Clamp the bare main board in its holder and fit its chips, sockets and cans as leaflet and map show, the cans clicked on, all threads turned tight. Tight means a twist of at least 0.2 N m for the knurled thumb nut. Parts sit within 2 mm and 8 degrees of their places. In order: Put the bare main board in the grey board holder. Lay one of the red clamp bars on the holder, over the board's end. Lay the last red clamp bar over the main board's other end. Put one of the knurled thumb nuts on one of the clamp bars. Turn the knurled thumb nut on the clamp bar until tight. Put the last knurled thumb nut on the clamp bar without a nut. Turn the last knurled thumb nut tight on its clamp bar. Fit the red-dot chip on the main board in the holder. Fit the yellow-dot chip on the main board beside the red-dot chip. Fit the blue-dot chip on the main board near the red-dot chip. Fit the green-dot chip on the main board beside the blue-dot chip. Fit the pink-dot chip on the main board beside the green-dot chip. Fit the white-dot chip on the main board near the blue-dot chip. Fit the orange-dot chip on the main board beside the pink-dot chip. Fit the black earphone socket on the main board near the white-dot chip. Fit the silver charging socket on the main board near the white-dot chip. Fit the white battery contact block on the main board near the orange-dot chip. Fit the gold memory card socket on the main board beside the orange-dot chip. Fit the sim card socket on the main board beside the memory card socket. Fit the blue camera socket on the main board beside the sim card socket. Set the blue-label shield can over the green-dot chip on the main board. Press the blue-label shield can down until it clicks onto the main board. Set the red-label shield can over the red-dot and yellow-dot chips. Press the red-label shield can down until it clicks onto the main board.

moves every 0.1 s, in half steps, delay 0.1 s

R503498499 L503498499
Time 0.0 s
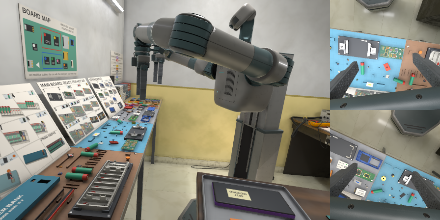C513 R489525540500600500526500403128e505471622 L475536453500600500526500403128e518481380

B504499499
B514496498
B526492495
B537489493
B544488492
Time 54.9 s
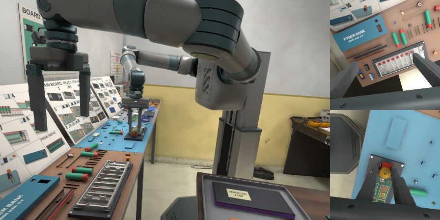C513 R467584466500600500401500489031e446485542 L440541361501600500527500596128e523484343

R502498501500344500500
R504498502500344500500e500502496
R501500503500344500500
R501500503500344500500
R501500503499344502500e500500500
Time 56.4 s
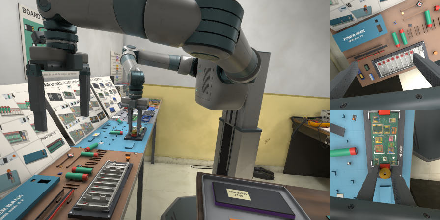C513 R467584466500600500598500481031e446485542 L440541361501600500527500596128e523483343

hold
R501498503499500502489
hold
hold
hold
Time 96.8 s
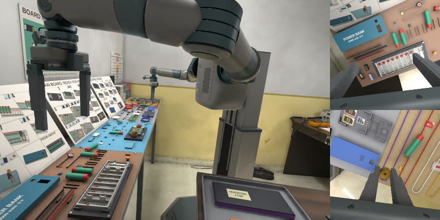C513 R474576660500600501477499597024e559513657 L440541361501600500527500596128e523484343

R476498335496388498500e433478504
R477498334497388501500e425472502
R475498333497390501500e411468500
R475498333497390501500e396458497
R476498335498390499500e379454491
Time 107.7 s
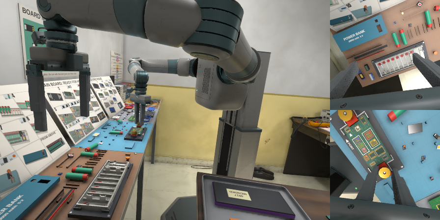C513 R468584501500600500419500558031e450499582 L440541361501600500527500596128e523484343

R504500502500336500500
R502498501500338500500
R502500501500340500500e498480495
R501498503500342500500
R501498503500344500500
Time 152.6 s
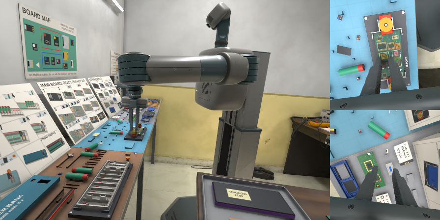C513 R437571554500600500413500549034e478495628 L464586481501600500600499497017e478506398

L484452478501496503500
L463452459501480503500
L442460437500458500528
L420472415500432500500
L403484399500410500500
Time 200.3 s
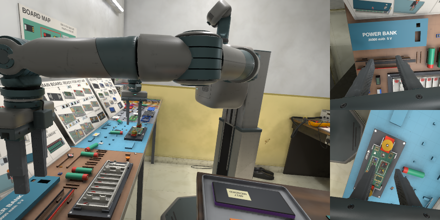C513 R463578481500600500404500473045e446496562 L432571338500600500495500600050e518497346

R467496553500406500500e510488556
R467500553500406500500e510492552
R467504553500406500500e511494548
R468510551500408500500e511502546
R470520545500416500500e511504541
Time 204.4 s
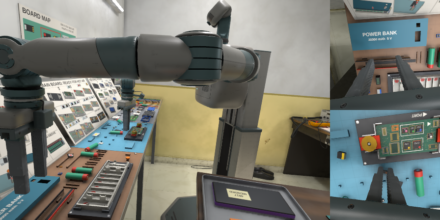C513 R451592497500600500472500404010e449502578 L432571338500600500495500600050e518498346

R502462501
R509444500500498500500
R523428494500494500500
R547424486501488498500
R582438472501480498500e489464463
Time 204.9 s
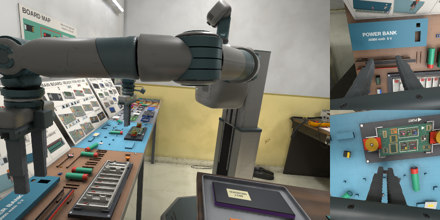C513 R452584496500600500473500404010e449498579 L432571338500600500495500600050e518497346

R608464463501474498500e487480442
R609496461500472500500e485498436
R592520468500470500500
R562534480498474499500
R536538491499478497500
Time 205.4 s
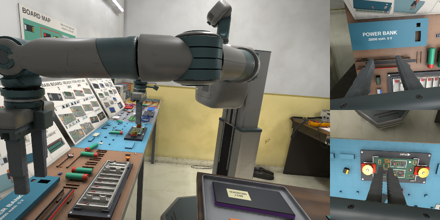C513 R470580489499600501490501401010e447495570 L432571338500600500495500600050e518497346

R519532498
R509524500
R504516502
R502510501
hold
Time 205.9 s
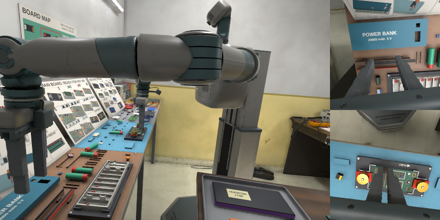C513 R473585489501600501497501400010e446499567 L432571338500600500495500600050e518497346

hold
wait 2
R503500504499500502500
R503502504
hold
R503502504
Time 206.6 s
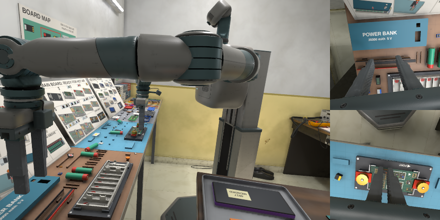C513 R473586489500600500497500400010e446500567 L432571338500600500495500600050e518497346

hold
hold
R502500501
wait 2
R501498503499500502510
R501498503499500502504
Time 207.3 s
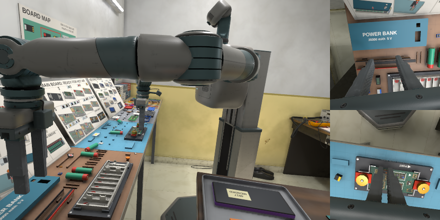C513 R473587489500600500497500400010e446500567 L432571338500600500495500600050e518497346

hold
hold
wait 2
R502490501499500497500
R501478503
R491462504
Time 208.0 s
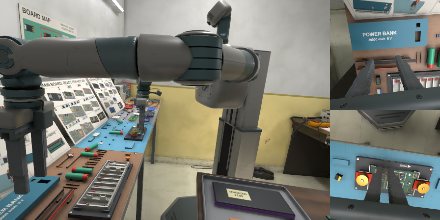C513 R473586489500600500497500400014e446500567 L432571338500600500495500600050e518497346

R477452511500498500500
R448452519500492500500
R418458528500484500534
R389472538500474500500e513472558
R365484546500466500500e515482559
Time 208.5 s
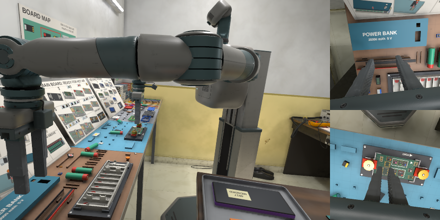C513 R465578491500600500502500400014e447495572 L432571338500600500495500600050e518497346

R351494550500460500500e514490552
R350504549500458500500e511500539
R367514545499462502500
R396526537499468502500
R431534526
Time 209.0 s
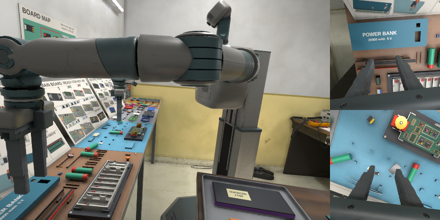C513 R438578499501600500527499404048e449492581 L432571338500600500495500600050e518498346

R461538516501488503500
R481534506
R494528504
R499518502
R501510503
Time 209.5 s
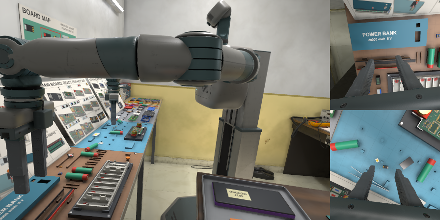C513 R431585502501600500534500406048e450496582 L432571338500600500495500600050e518498346

hold
R502502501
hold
hold
hold
R502498501500500500472
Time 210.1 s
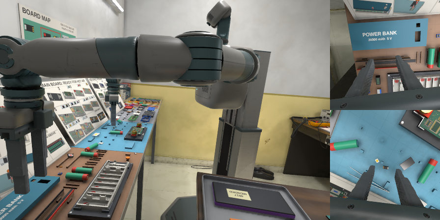C513 R430586502500600500534500406048e450497582 L432571338500600500495500600050e518498346

R502502501
R500508500
R498512499500502500500
R498514499
R498514499
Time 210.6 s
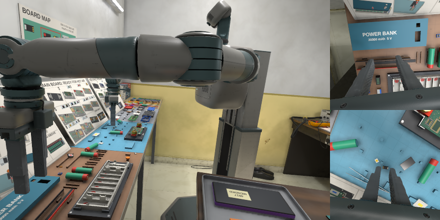C513 R430588501500600500533500406020e449498582 L432571338500600500495500600050e518498346

R499514502499502502500
R499514502
R499512502
R499510502
R502508501
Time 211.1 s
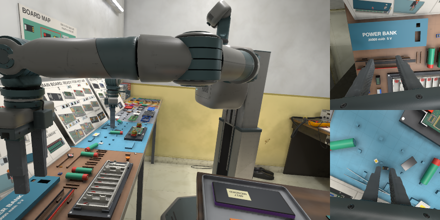C513 R430590501500600500532500405020e449500581 L432571338500600500495500600050e518498346

R502506501
hold
hold
hold
R501500503498500499480
hold
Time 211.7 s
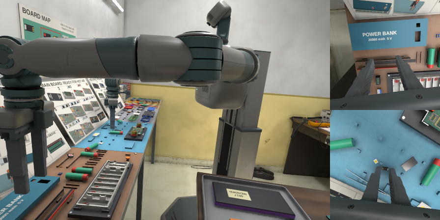C513 R430592501500600500532500405020e449501581 L432571338500600500495500600050e518498346

hold
hold
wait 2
R502498501
R502492501
R502484501
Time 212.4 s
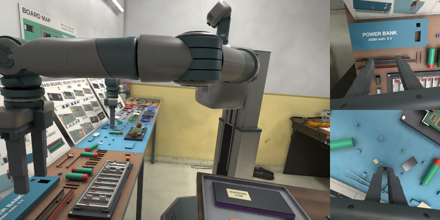C513 R430592501500600499532499405013e449501581 L432571338500600500495500600050e518498346

R502468501
R504452500
R514438489500504500500
R527428478500510500500
R552434455500516500500e490462466
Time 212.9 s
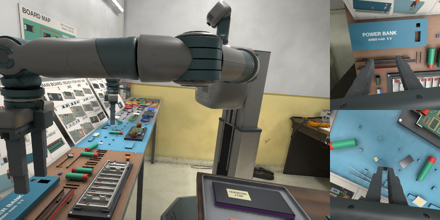C513 R430585500500600499531499405013e450498582 L432571338500600500495500600050e518498346

R575446432500520500500e485464441
R592464415501522498500e482478426
R601482406501524498500e481490410
R605496403501526498500
R604506405500526500500
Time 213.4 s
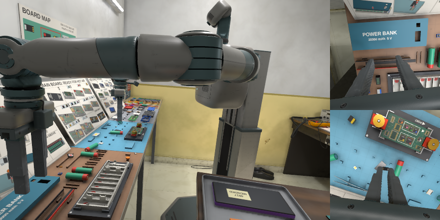C513 R443576488500600500520500402013e447492572 L432571338500600500495500600050e518498346

R591518418500526500500
R573528436498524499500
R548534459498522499500
R527536478498520499500
R513532491
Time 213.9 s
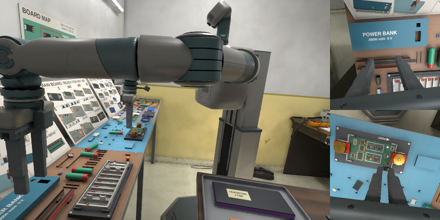C513 R460581472500600500502500400013e445494555 L432571338500600500495500600050e518498346

R507524499
R504516502
R502510501
hold
hold
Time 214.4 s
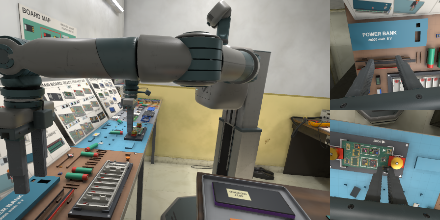C513 R461585472500600500497500400013e445498553 L432571338500600500495500600050e518498346

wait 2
R503500504
R503502504499500502500
hold
R501502503
hold
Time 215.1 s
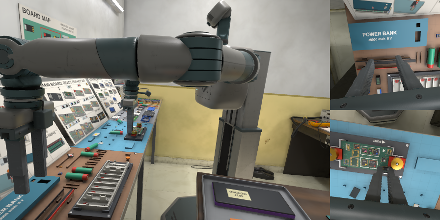C513 R461586472500600500497500400013e445498553 L432571338500600500495500600050e518498346

R501500503
hold
hold
R501498503500500500510
R501498503500500500504
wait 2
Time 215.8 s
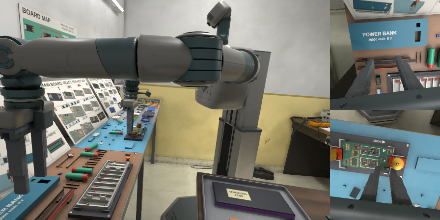C513 R461586472500600500497500400017e445499553 L432571338500600500495500600050e518498346

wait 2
R502490501
R503480499
R506466492
R510456480500502500500
R518456455500516500500
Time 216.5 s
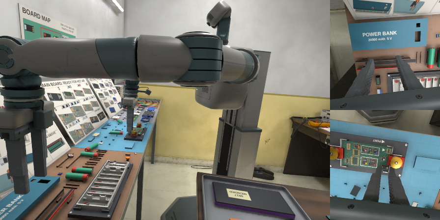C513 R461584471500600500497500400017e445497553 L432571338500600500495500600050e518498346

R525460428500534500525
R535472399500556500500
R543482380500572500500
R547490367500584500500e520504358
R550496362500588500500e527506357
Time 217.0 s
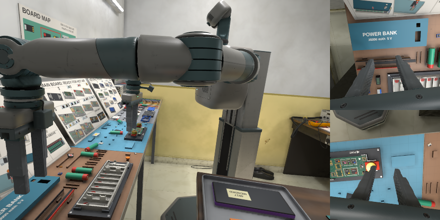C513 R466577455500600500468500405042e446494538 L432571338500600500495500600050e518498346

R551502360500590500500 L503496504
R549510363497588501500
R543520385497580501500
R534530410497566501500
R522536444497544501500
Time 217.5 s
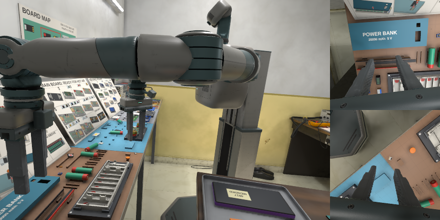C513 R475578431500600501425501434042e452496511 L432571338500600500495500600050e518497346

R512538468
R505532487
R504524497
R502514501
R502508501
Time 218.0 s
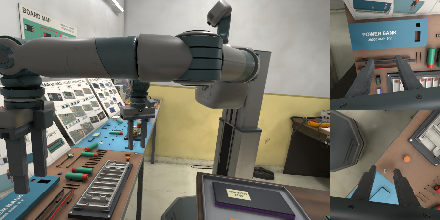C513 R477585423500600500414500450042e456501504 L432571338500600500495500600050e518497346

hold
hold
hold
hold
R501502503500500500472
R501506503
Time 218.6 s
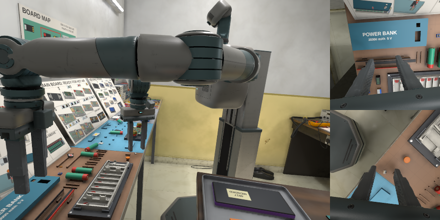C513 R477586423500600500414500450042e456502504 L432571338500600500495500600050e518497346

R501510503
R502512501
R504514502
R504514502
R502514501
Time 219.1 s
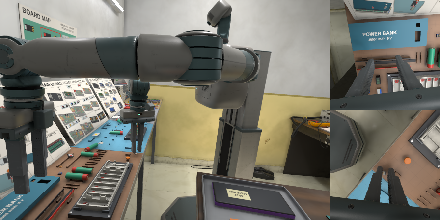C513 R477589423500600500414500450014e456503504 L432571338500600500495500600050e518497346

R502514501
R502512501
R502510501
hold
R501504503
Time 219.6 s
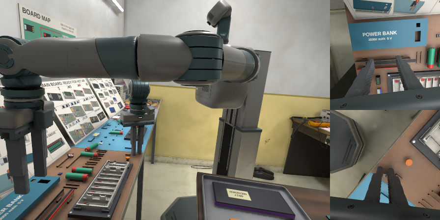C513 R477592423500600500414500450014e457505503 L432571338500600500495500600050e518497346

R501502503
hold
hold
hold
R502498501500500500486
hold
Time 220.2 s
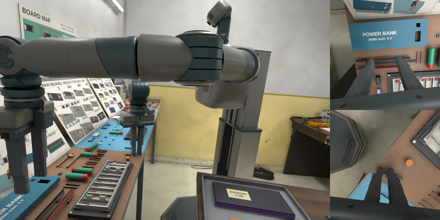C513 R477592423500600500414500450014e457506503 L432571338500600500495500600050e518497346

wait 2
R501498503
hold
R501496503
R501488503
R503478504
R502460505
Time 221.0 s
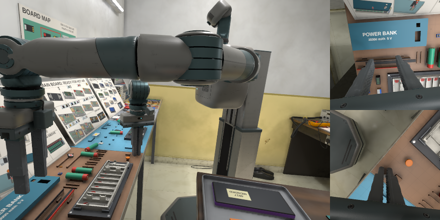C513 R477592423500600500414500449007e457506503 L432571338500600500495500600050e518497346

R503444513500496500500
R500430531500484500500
R500430558500468500500
R497440595500450500500
R497456626500438500500
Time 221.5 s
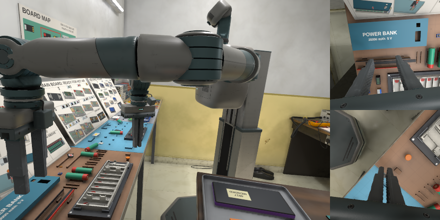C513 R477582426500600500417500444007e454499507 L432571338500600500495500600050e518497346

R497474648501432498500
R497488657503428499500
R496500659503428499500
R497510648503426499500e479496631
R499520627503428499500e486502612
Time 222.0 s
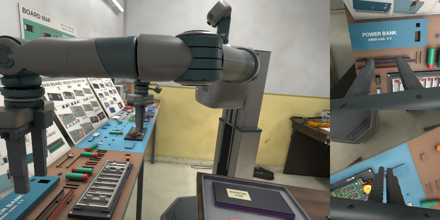C513 R476577452500600499449499414007e447494531 L432571338500600500495500600050e518497346

R500530597503430499500e493508584
R502536564502438501500e496514552
R502536537502452501500
R500528518500470500500
R501522507500484500500
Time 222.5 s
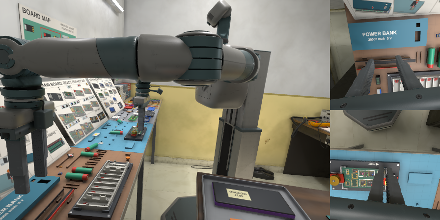C513 R475582470500600500490500400007e445496547 L432571338500600500495500600050e518498346

R500514504
R503510504
hold
hold
hold
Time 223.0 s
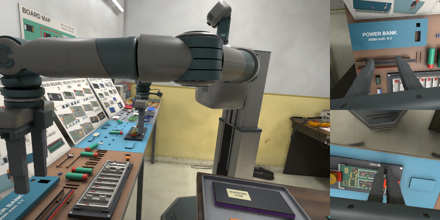C513 R475586471500600500497500400007e445498547 L432571338500600500495500600050e518498346

hold
hold
hold
R502500501
R502502501
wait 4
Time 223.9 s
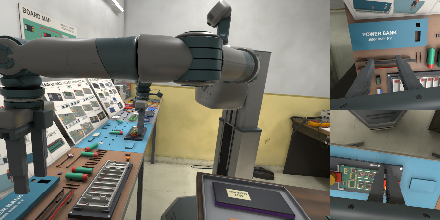C513 R475586470500600500497500400007e445498547 L432571338500600500495500600050e518498346

R501498503500500500510
R501498503500500500504
hold
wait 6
R501500503500500500496
hold
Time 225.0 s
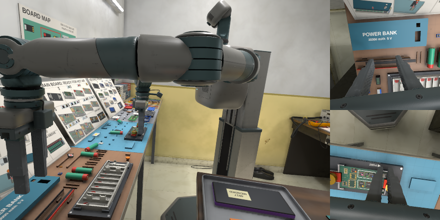C513 R475586470500600500497500400011e445498547 L432571338500600500495500600050e518498346

hold
hold
hold
R504500502
R505500503
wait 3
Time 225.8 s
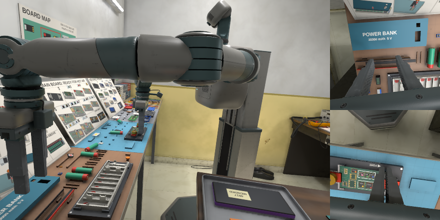C513 R475586471500600500497500400004e445498547 L432571338500600500495500600050e518498346

R502498501500500500507
hold
hold
hold
hold
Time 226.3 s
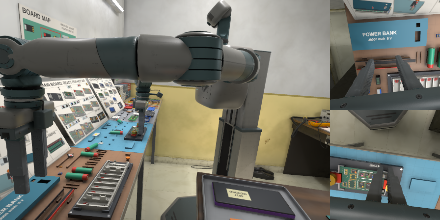C513 R475586470500600500497500400011e445498547 L432571338500600500495500600050e518498346

hold
R503490504
R502480505497500501500
R497464510
R491454522498504499500
R477454545500516500500
R464460567500532500529
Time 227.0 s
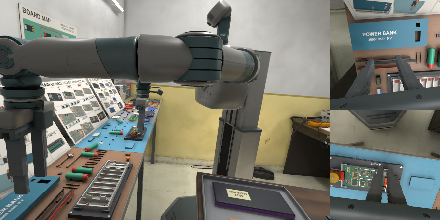C513 R475582471500600500497499400011e445496549 L432571338500600500495500600050e518498346

R450472595500554500500
R438482614500572500500e516486633
R432490627500582500500
R427494631500586500500
R429498632500588500500
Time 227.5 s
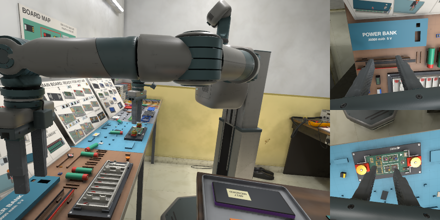C513 R465577488500600499463499407040e447492570 L432571338500600500495500600050e518497346

R428500634500588500500
R428500634502588501500e550500626
R426498633502588501500e554496619
R426498633502588501500
R427498631500588500500
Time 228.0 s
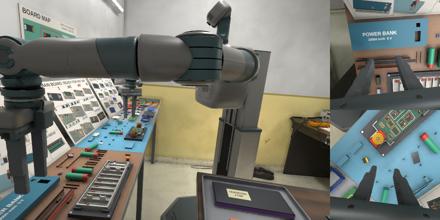C513 R451577513500600500418499443040e455492597 L432571338500600500495500600050e518498346

R428504634500588500500
R431510629500588500500
R441520612502578501500
R454530587502566501500e531516540
R472536555502544501500e516514522
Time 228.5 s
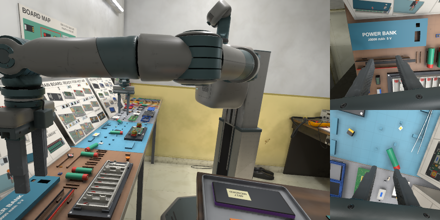C513 R436578537500600499400500498040e467494616 L432571339500600500495500600050e518497346

R484538532e505512507
R493532514
R499524506
R501516503
hold
